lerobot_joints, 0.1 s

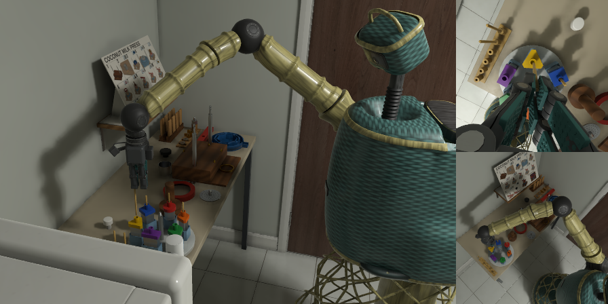R joints 129 7 44 84 138 64 43, 809 51 256, 1 0 -100, 8 -100 0, 5. Torso joints 582. Camera 426 1236 1005, 7 -88 -46, -100 -9 2
{"j1.pos": 128.7, "j2.pos": 7.3, "j3.pos": 43.7, "j4.pos": 83.7, "j5.pos": 138.1, "j6.pos": 63.5, "j7.pos": 43.3, "grip.pos": 4, "t1.pos": 581.6}

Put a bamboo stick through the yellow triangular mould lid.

{"j1.pos": 128.0, "j2.pos": 6.9, "j3.pos": 43.4, "j4.pos": 83.6, "j5.pos": 137.8, "j6.pos": 63.2, "j7.pos": 43.6, "grip.pos": 0, "t1.pos": 581.6}
